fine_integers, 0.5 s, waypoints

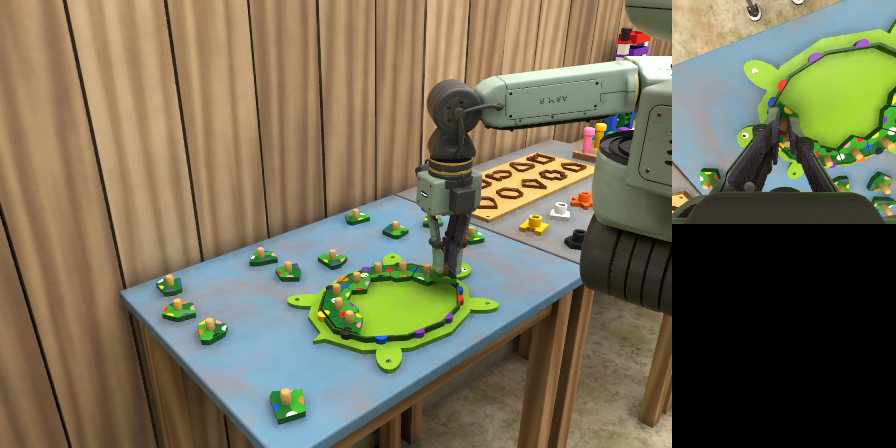R 556 -79 63, 0 0 -100, 29 96 0, 10. Base. Camera 28 551 497, 72 -56 -41, -63 -78 -3
55626,-7947,6344,4664,31041,-38,1038,0,0,0

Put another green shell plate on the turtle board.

55630,-7859,5435,4498,31086,49,685,-21,-8,0
